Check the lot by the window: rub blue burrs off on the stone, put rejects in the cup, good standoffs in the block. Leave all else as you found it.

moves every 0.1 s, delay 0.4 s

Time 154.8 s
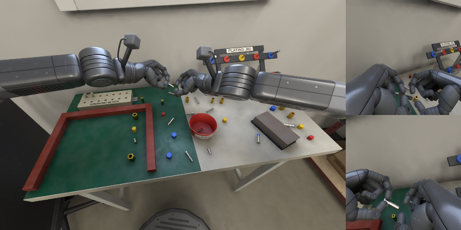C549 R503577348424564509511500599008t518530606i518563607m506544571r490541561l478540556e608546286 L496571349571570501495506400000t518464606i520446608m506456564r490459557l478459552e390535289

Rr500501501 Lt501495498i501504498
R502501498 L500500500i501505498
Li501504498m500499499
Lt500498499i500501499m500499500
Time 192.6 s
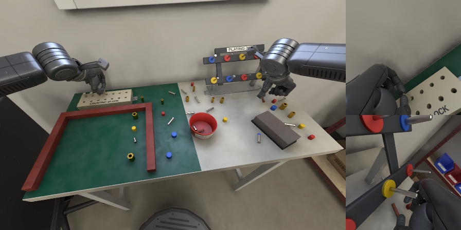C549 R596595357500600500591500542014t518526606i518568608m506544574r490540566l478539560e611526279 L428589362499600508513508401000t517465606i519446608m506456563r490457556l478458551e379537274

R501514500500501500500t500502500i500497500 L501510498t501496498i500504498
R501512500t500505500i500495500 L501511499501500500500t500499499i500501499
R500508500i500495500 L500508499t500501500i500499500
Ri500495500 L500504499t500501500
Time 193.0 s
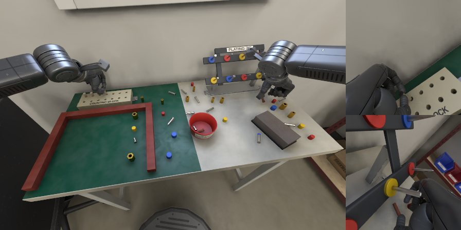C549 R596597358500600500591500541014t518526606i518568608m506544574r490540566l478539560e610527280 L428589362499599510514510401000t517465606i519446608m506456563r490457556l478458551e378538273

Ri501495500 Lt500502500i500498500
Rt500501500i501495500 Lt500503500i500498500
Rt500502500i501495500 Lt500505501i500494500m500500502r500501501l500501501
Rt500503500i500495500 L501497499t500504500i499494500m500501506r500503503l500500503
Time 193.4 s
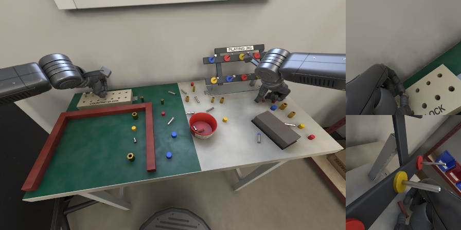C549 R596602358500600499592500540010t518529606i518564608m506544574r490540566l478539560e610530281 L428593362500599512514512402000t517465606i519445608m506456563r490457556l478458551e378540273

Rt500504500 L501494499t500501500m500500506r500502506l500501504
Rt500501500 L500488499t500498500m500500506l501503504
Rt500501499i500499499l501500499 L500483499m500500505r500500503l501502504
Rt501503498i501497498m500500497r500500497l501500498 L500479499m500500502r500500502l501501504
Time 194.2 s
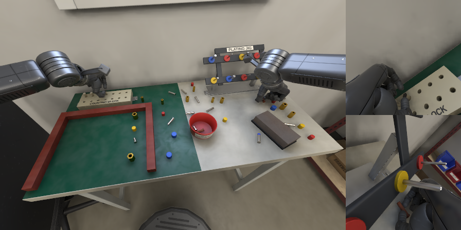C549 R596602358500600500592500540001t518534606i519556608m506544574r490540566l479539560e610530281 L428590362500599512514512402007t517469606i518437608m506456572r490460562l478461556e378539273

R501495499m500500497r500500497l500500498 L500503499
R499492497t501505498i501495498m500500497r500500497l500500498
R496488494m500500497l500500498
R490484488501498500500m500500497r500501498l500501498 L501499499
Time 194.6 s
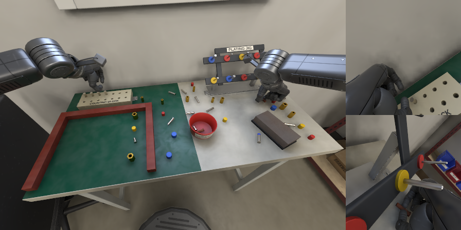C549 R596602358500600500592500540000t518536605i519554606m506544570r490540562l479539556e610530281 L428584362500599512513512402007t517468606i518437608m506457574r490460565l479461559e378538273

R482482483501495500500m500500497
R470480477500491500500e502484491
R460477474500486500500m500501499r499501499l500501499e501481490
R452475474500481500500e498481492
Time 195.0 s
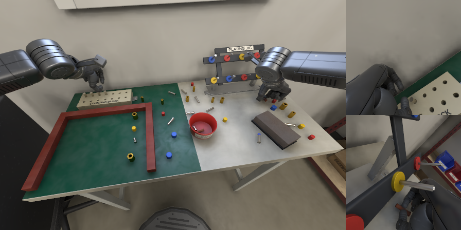C549 R595600357500600500592500540000t518536605i519554607m506544566r491540559l479539553e610529280 L428585362500599512514512402007t517468606i518437608m506456574r490460566l478461560e378538272

R449476474499477500500e498484493
R447477475499476500500r500501499l500501499e494484496
R447481475499476501500e493486498
R446488475500475501500e491489501
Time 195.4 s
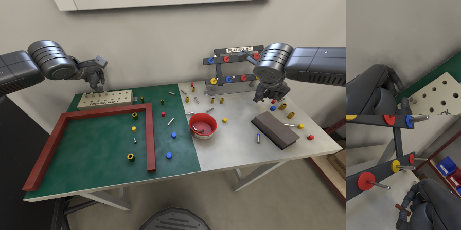C549 R584592349500600501586499551000t518536605i519554607m506544563r490541557l479540552e612523277 L428585362500599512514512402007t517468606i518437608m506456574r490460566l478461560e378538273

R446497474500475501500e488493506
R445506474500474500500e485497511
R445510475499475500500e482499515
R449513476499477501500e480501516
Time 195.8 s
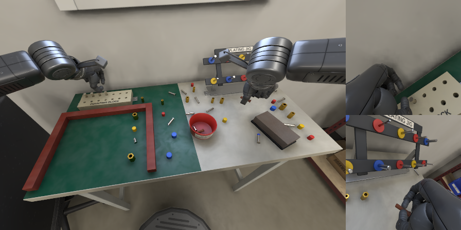C549 R563583339501600500565499576000t518536605i519554607m506545563r490542556l478542551e610516275 L428585362500599512514512402007t517468606i518437608m506456574r490460566l478461560e378538273

R455511479500480501500
R468508484500485501500
R479505489500490501500
R491502494500495501500
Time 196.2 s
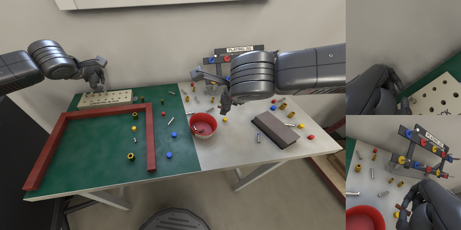C549 R541585328501600500534499594000t518536605i519554607m506545563r490542556l478542551e604514279 L428585362500599512514512402007t517468606i518437608m506456574r490460566l478461560e378538273

hold
hold
hold
R501501499
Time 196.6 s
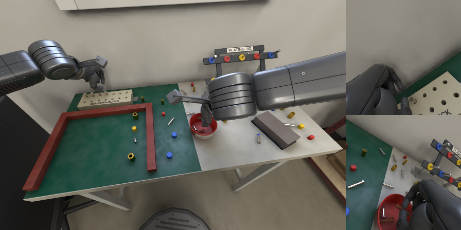C549 R526589322500600500512500599000t518536605i519554607m506545563r490542556l478542551e597514284 L428585362500599512514512402007t517468606i518437608m506456574r490460566l478461560e378538273

R501503500500500500500t501504499
R500505500t500501500i500499500
R500504500t500499500i500501500
R501502500t500499500i500501500
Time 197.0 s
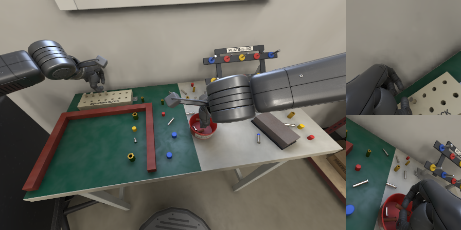C549 R525589321500600500511500599000t518536605i519554607m506545563r490542556l478542551e597515284 L428585362500599512514512402007t517468606i518437608m506456574r490460566l478461560e378538273

Rt500498500i500502499
R501499499t500497500i500503500
Rt500495501i499507500m500499505r500500503l500498504
R501495499t500497500m500500506r500499504l500499503
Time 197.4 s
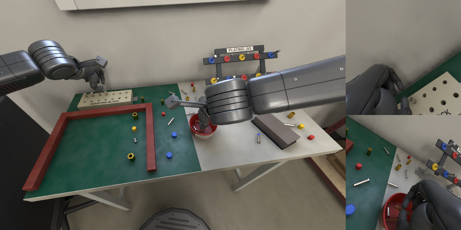C549 R525591321500600500511500599000t518536606i519554608m506545563r490542556l478542551e597516285 L428585362500599512514512402007t517468606i518437608m506456574r490460566l478461560e378538273

R500491499t500499500i499504500m500500506r500498507l501498506
R499486499500503500500m500500506
R496484500500508500500t500497500i499504500m500500502r500499505l500500503
R490486501500516500500t500495501i499506500m500500502r500500502l500500502e475487506
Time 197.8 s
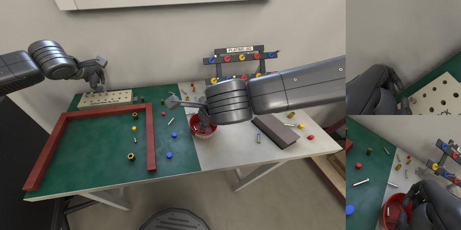C549 R525591321500600500511500599005t518532606i519560607m506544566r490542558l478540553e597516285 L428585362500599512514512402007t517468606i518437608m506456574r490460566l478461560e378538273

R485492502500523500500m500500502r500500502l500500502e460488512
R480501503500530500500e449493517
R477508504500536500500t500499500
R475512504500539500500m500500501
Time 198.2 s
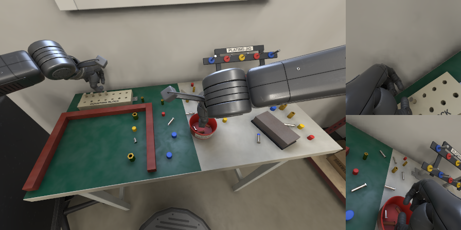C549 R524586322500600500518500598009t517530606i518564607m506544572r490540565l478539558e595514284 L428585362500599512514512402007t517468606i518437608m506456574r490460566l478461560e378538273

R474512504501539500500
R474512503501539500500e451530519
R475512503500539500500e457545520 Le500500500
R477512503500535500500e464549517
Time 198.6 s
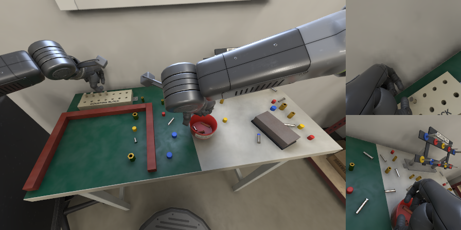C549 R515587323500600500559501581015t518527607i517568608m506544574r490540566l478539559e577511290 L428585362500599512514512402007t517468606i518437608m506456574r490460566l478461560e378538273

R480510504500531500500e467539510
R486507502500523500500
R491504501500516500500
R496501500
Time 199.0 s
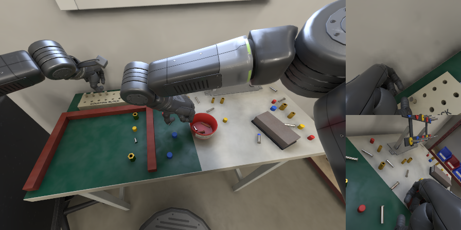C549 R505592325500600500592500538015t518526607i517568608m506544574r490540566l478539559e557522298 L428585362500599512514512402007t517468606i518437608m506456574r490460566l478461560e379538273

R499500499501502500500
R501499499
hold
hold
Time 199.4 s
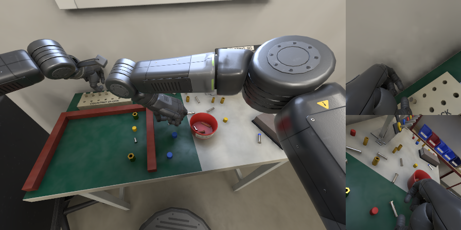C549 R499595326500600499600500509015t517526607i517568608m506544574r490540566l478539559e546533300 L429585362500599512514512402007t517468606i518437608m506456574r490460566l478461560e379538273

R501504499500501500500
R500509500500503500500
R500513500500504501500e496516503
R500514500500503501500t500503500i500497500e498517503
R500512499500502500500t500505500i501495500e498512501
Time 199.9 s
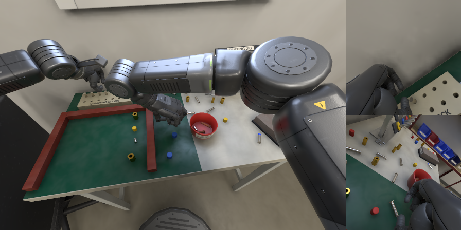C549 R499595326501600500600499509015t517526607i517568608m506544574r490540566l478539559e545533300 L428585362500599512514512402007t517468606i518437608m506456574r490460566l478461560e379538273

R500507499e497507500
R500502498i501495500
R501500498i500495500
Rt500501500i500495500
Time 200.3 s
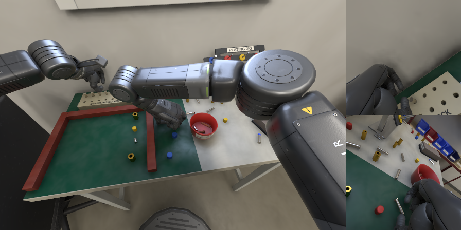C549 R498601326500600500600500504012t517528607i517567608m506544574r490540566l478539559e545538300 L428585362500599512514512402007t517468606i518437608m506456574r490460566l478461560e379538273

Rt500502500i500495500
Rt500503500i501495501
Rt500504500
Rt500504500i501495500
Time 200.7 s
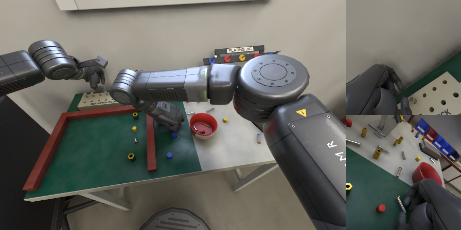C549 R498602326500600500600500504006t518532607i518560607m506544574r490540566l478539559e544540301 L428585362500599512514512402007t517468606i518437608m506456574r490460566l478461560e379538273

Rt500499500i500495500
Rt500500499i500498499
Rt500503497i500497497m500500497r500500498l501500498
Rt501506496i501497497r500500497
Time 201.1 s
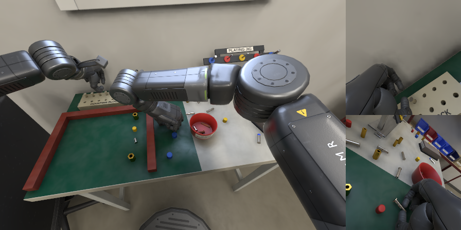C549 R498602326501600500600499504000t518535607i519556608m506544574r490540566l478539559e544540301 L428585362500599512514512402007t517468606i518437608m506456574r490460566l478461560e379538273

Rt501505497m500500497r500500497l501500497
R501497499t501505498i501496498m500500497r500500497
R501495499t501505499m500500497r500500497l501500498
R501491500501498500500m500500497r500500497l500500498
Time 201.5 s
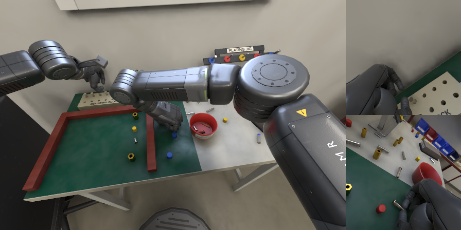C549 R498603326500600500600500504000t517535606i519553607m506544573r490540565l479539558e544540301 L428585362500599512514512402007t517468606i518437608m506456574r490460566l478461560e379538273

R502487502503495501500i501495498m500500497r500500497l500500498
R503484505507488501500
R504483508512481502500m500500497r500501497l500501498 L502498498t500503500i500497500
R505482512516475504500e526490501 L507496497500501498500
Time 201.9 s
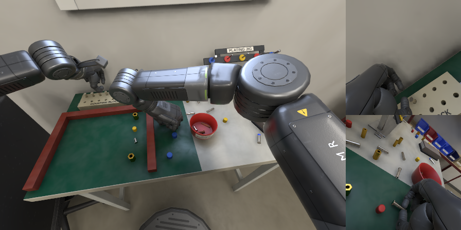C549 R498602326500600500600500504000t518536605i519554607m507544569r490540561l479539555e544540301 L429585362500599512514512402007t517468606i518437608m506456574r490460566l478461560e379538273

R506481515518470506500t501505498i500494497m500500497l500501498e539494501 L515493496501502495500
R506481516519467509500e547494499 L528489494501503491500
R506480516519466511500m500501498r499501499l500501499e554495496 L539485491501504487500
R506481516517465513500e560504493 L549481488500506483500
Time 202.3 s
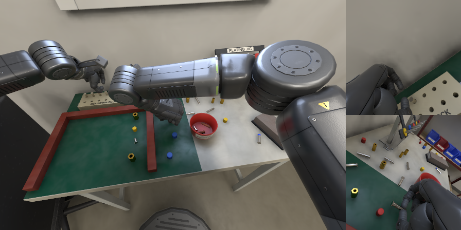C549 R499596330497599512597500523000t518536606i520553608m507544565r490540558l479540553e549535300 L429585362500599512513512402009t517470606i518436608m506456574r490460566l478461560e379538273

R506481517515466515500e565509488 L554478487500507480500
R506480517513466517500r500502499e567513482 L557477487499507479500
R506481517511466518500e564520478 L557478486499507479500
R505483517509468518500e555522477 L558478486499507480500
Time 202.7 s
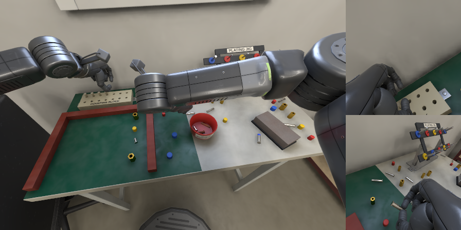C549 R500588337474592530576500565000t518536606i519553608m507545563r490541557l478541551e567532300 L442581360515598513510512401011t517471606i518434608m506456574r490460566l478461560e379537274

R505485515506472517500 L556479487498507480500
R504488511503479513500 L553483488498507481500e513496515
R503491508502487509500 L548488489498506484500
R501495504501494505500 L540495490498505488500
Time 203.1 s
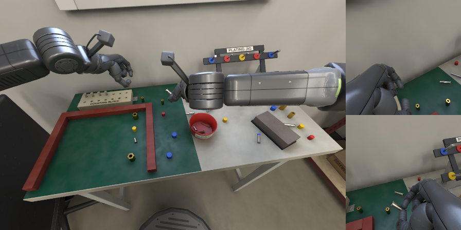C549 R500580344441577524537500593000t518536606i519553608m507545562r490543556l478541551e593537294 L465572355543590510504509400011t517471606i518434608m506456574r490460566l478461560e381536277

R501498501500498503500 L530501493499503492500
L519503496
L510505497
L504503498
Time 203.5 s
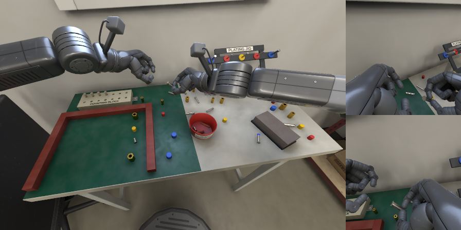C549 R500575348425565509512500599000t518536606i519553608m507545562r490543556l478541551e606542288 L487565350564577502496506400011t517471606i518434608m506456574r490460566l479461560e386534283

hold
hold
L502502499499501497500
L504506499498502495500
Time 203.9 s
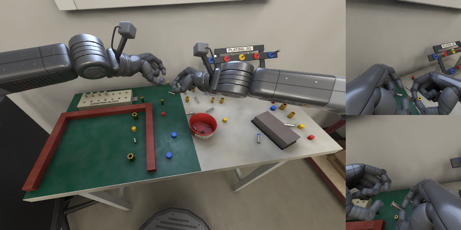C549 R500575348424564508511500599000t518536606i519553608m507545562r490543556l478541551e606543287 L494567349568573501495506400011t517471606i518434608m506456574r490460566l479461560e390535288

L506509498498501495500
L509509497498501497500t500497500i500503500
L509507497499501498500t500495500i500505500
L507505498i500505500
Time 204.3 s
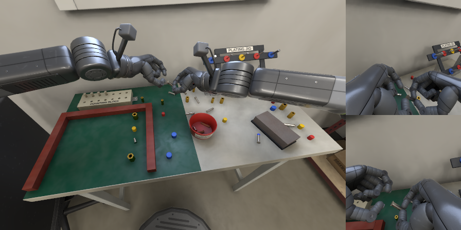C549 R500575348424564508511500599000t518536606i519553608m507545562r490543556l478541551e606543287 L495568349570572500494505400011t517471606i518434608m506456574r490460566l478461560e390536288

Li500505500
R500499499 Li501505500
Lt500499500i501505500
Lt500498500i501506500
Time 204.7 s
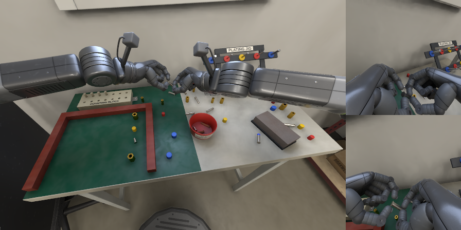C549 R500575348424564508511500599000t518536606i519553608m507545562r490543556l478541551e606543287 L498572349573568497493503400006t517468606i518438608m506456574r490460566l479461560e390539289

L501499499t500500499i500501500
Lt500499499i500502498m500500499
Lt501496497i501504496m500500497r500500497l501500497
Rt501504498i501495497 L500499499t501495498i501505497
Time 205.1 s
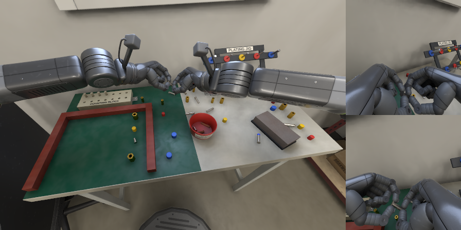C549 R500575348424564508511500599000t518536606i519553608m507545562r490543556l478541551e606543287 L498572348573568497493503400002t517466607i519443608m506456574r490460566l478461560e391539290

R500499499t500501499i500498499 Lm500500497r500500497
R500498499t499500500i500501500 L499498499t501495498i501505498m500500497r500500497l501500497
R500498499t500499500i500502500 L499497499m500500497
Rt500498500i500502500 Lt501494498m500500497r500500497l500500498
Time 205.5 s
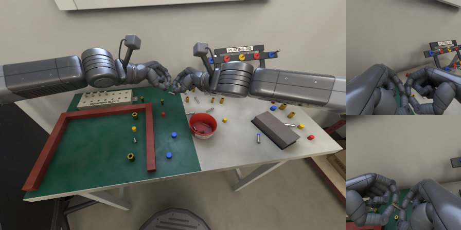C549 R500575348424564508511500599000t518536606i519553608m507545562r490543556l478541551e606543287 L499572348573568497493503400000t517465606i519445607m507456572r490460564l479461558e391539290

Rt500497500i500503500 Li500505498m500500497r500500497l500500498
Rt500494500i499507500m500499502r500499501l500499501
R503501499t500495501i499508500m500499506r500499502l500499504 L498497499m500500497r500499498l500499498
R505502498t500498500m500500507r500498506l500499503 L495494500
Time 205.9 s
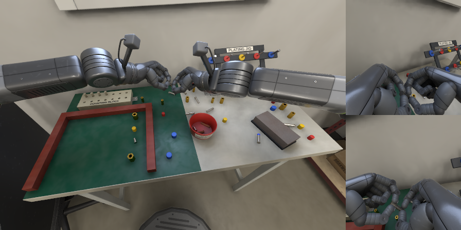C549 R500575348424564508511500599000t518535606i519555608m507545562r490543556l478541551e606543287 L498572348573568497493503400000t518465606i520446607m507456569r490460561l479461555e391539290

R508501497t500501500m500500506r500499504l501499506 L494493500e498493496
R509500496500501499500m500500506r500497504l501499504 L492494501500500502500m500499498r499499499l500499499e496493495
R515502493499506496500r500498503l501499504 L482498503501500506500e493496492
R522505489498513492500t500502500i500498500m500500503r500500504 L471502506502500510500e490498489
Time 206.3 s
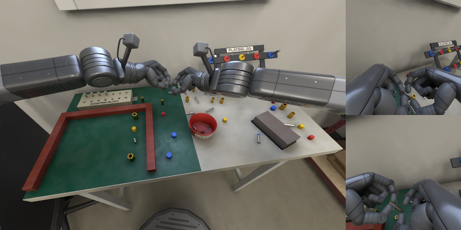C549 R501576348424564508511500599009t518529607i518562608m507544566r490542558l478540553e606543287 L497571349573568497493503400000t518464606i519446608m507456565r491460558l479460552e390539289

R528509484496522486500t500502499i500498499 L457507510503499515500r500498499l500499499e487496485
R531514480494529482500t500502500i500498500r500501502 L448514512503499520500
R531517483491533480500t499501499i500498499e476480514 L442517514503500524500
R528519492489535480500t499500500i500499500e462479521 L440520515503500525500
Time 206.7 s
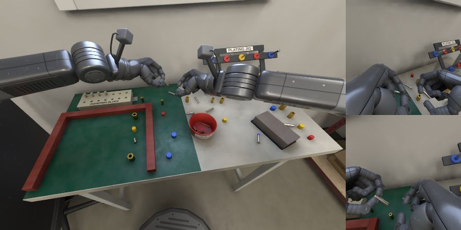C549 R506577347427567512516501599008t518530606i518564608m507544573r490539563l479539559e609543285 L491570350569572498493504400000t518464606i519446608m507455563r490459557l478459551e388537287

R522520507485536481500t500501499i500498499e449485527 L439520515504500526500
R515520520483537483500t500500501i500500501e444494528 L440520515504500526500
R510519529482535486500e440501526 L445519513504500524500
R506516530483531489500 L452516512504500521500
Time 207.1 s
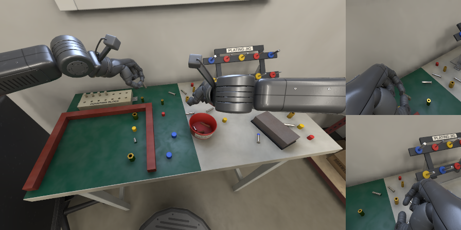C549 R519584342453584529554501584005t518533606i518561607m507544574r490540566l479539559e606538287 L469577355546589501492505400000t518464606i519446608m507455563r490457556l478458551e383536281

R504512523487523493500 L464511508503499516500
R503507515491515496500 L477506505502499511500
R503503507496508498500 L490502501
hold
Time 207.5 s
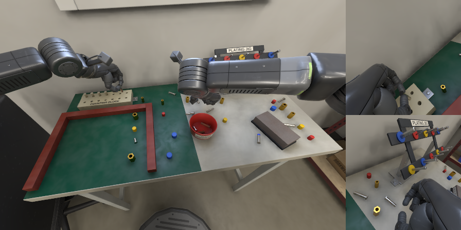C549 R526592350487597523588501548005t517533606i518561608m507544574r490540566l479539559e585534297 L444586361514599506490507401000t518464606i519446608m507455563r490457556l478458551e381537277

hold
Ri500500499
hold
hold
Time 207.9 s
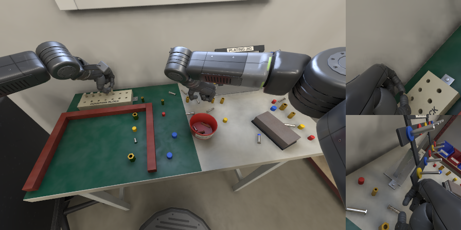C549 R527595355496599513595500530005t517532607i518561608m507544574r490540566l479539559e572537301 L435589363501600508490508401000t518464606i519446608m507455563r490457556l478458551e380538275

R501504499i500501500 L501499499501500499500
R501509500 L501501499501501497500
R501514500 L500504499501501496500
R501514500t500503500i500498500 L500506500501500496500
R501512500t500505500i500495501 L501507500
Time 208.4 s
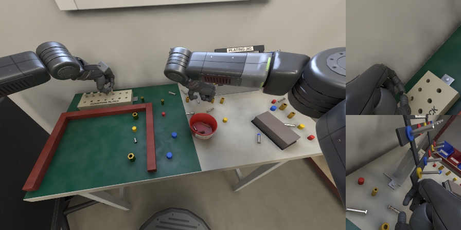C549 R527595355496599514595500530005t517532607i518561607m507544574r490540566l479539559e572537301 L435589363501600508490508401000t518464606i519446608m507455563r490457556l478458551e380538275

R501508499499500500500 L501508499t500496498i501504498
Ri501495500 L501508499t500499499i500501499
Ri501495500 L501506499t500501500i500499500
Rt500496500i500499500 Lt500501500i500499500
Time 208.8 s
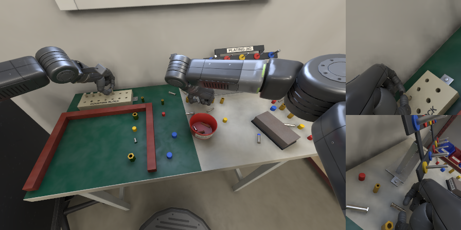C549 R527601356496599514595500530004t517534607i518561608m507544574r490540566l479539559e572540301 L435591363506599509490510401000t518464606i519446608m507455563r490457556l478458551e379540274

Rt500499498i500498498m500500499r500500499 Lt500502500i500498500
Rt501502497i501497497m500500497r500500497l500500498 Lt500503501i499498500
Rt501504497i501495497l501500497 Lt500505501i499494500m500500502r500501501l500501501
Rt501505499m500500497r500500497 L501496499t500503500m500501506r500501502
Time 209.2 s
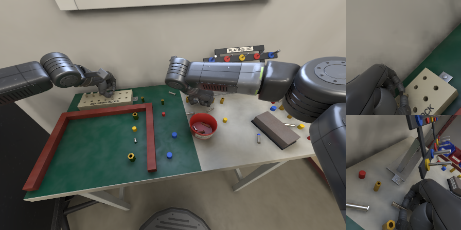C549 R527602356496599514595499530000t518537607i519556608m507544574r490540566l479539559e572542302 L435595364506599509490510401000t518465606i519444608m507455563r490457556l478458551e379541274

Rm500500497r500500497l501501497 L501493499t500500499r500502506l501502505
R501497500t500504499i501496499m500500497r500500497 L502486499t500499500m500500506r500501504l501501504e501492501
R501495499m500500497r500500497l500500498 L504480498500500499500t500502500i500497500m500500506r500502504l501501506
R500490498501498500500i501495498m500500497r500500497l500500498 L512474496499500496500r500502503
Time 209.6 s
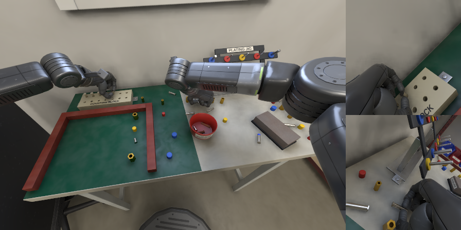C549 R527603356496599513595500530000t518536604i519554606m507544571r490540563l479539557e572542301 L435595363506599509490510401007t518469607i518440608m507455564r490458557l478459551e379541274

R499485494503495501500t500505498m500500497l500500498 L522473493498500492500r500501503l500501503
R497482487506489503500 L536471489498500487500i500499500
R494481478510482505500t500504499m500500497r500501498l500501498e527484491 L547472486498500483500r500499502l500500501
R491479470514475508500m500501498 L555474484497500480500
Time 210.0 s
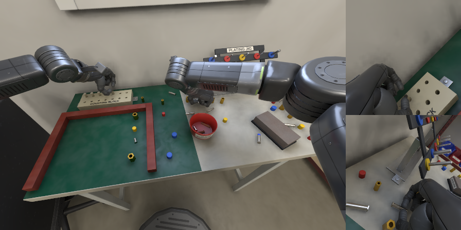C549 R527602355496599514595500531000t518537605i520554607m507544567r490540560l479540554e572542301 L436589363508599509490510401009t518470606i518436608m507456572r490460562l479461557e379539274

R488478466516470511500t501505498i500495497m500501498r499501499 L557475484497500479500e508494510
R483477472515467514500r499502499l500501499 L558476484497501478500e509494511
R479477483514467515500i501494497 L557477484497501478500e511495513
R474478497513466517500 L554481485497500480500e510499514
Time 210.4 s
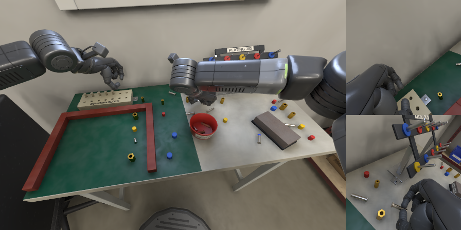C549 R525595350488597523588500548000t517537606i520554607m507544564r491541557l479540552e579537299 L452578359527596507492509401011t518472606i518435608m507456574r490460565l478461559e380536275

R470478509511466518500 L550486486497500482500e513499516
R470479516508469518500 L541493489498500486500e512500515
R473481519506473517500 L532499492499500491500e511500514
R480486515504479514500 L520504495
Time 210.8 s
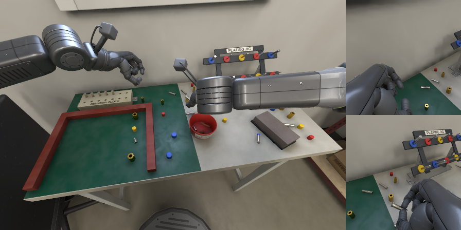C549 R516586341457585530558500582000t518537606i519554608m507545563r490542556l478541551e597534292 L477568353554584503494507400011t518472606i518435608m507456574r490460566l478461559e384534281

R487489511502486510500 L511505497
R493494505501493505500 L504502498500500499500
L501500498
hold
